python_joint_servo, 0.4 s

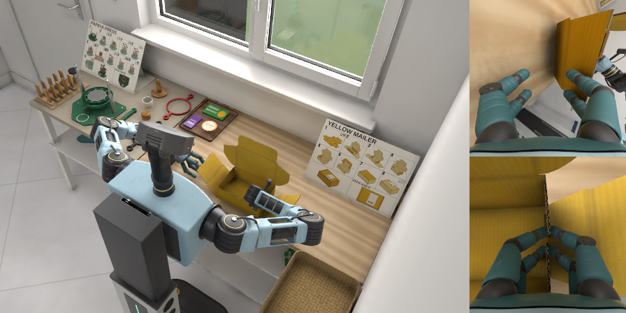R joints 74 46 -107 114 -151 64 0, 495 -150 39, 56 0 -83, 0 -100 0, 0, tips 18 -5 130, 19 9 130, -19 6 131, -19 -7 131. L joints 72 60 -107 84 -26 50 -107, 465 189 59, 3 -83 -56, 2 -56 83, 53, tips 18 35 131, 19 -35 131, -19 -35 131, -19 35 131. Torso joints 679. Base. Camera -531 -607 1492, 59 36 -72, 55 -84 3
right.servo_j([1.286, 0.801, -1.871, 1.993, -2.628, 1.118, -0.008])
right.gripper.move(0.000)
right.move_thumb(0.018, -0.005, 0.130)
right.move_index(0.019, 0.009, 0.130)
right.move_middle(-0.019, 0.006, 0.131)
right.move_ring(-0.019, -0.007, 0.131)
left.servo_j([1.260, 1.054, -1.864, 1.467, -0.448, 0.875, -1.865])
left.gripper.move(0.053)
left.move_thumb(0.018, 0.035, 0.131)
left.move_index(0.019, -0.035, 0.131)
left.move_middle(-0.019, -0.035, 0.131)
left.move_ring(-0.019, 0.035, 0.131)
torso.move(0.679)
base.move(0.000, 0.000, 0.000)

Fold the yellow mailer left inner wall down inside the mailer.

right.servo_j([1.281, 0.798, -1.873, 1.984, -2.629, 1.112, -0.007])
right.move_thumb(0.018, 0.005, 0.125)
right.move_index(0.019, -0.011, 0.121)
right.move_middle(-0.019, -0.012, 0.121)
right.move_ring(-0.019, 0.010, 0.122)
left.servo_j([1.161, 1.010, -1.756, 1.470, -0.292, 0.889, -1.967])
left.gripper.move(0.054)
